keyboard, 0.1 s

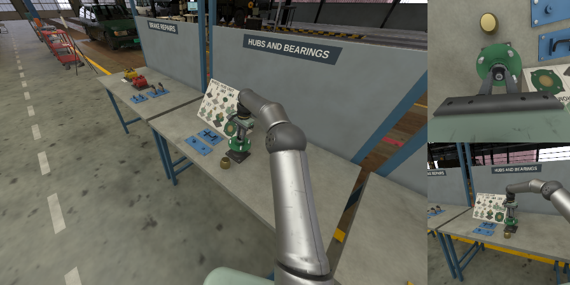R 146 550 676, 0 100 0, -60 0 80, 26. Camera 698, 0 66 75, 100 0 0

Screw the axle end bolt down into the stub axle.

> f1 q12
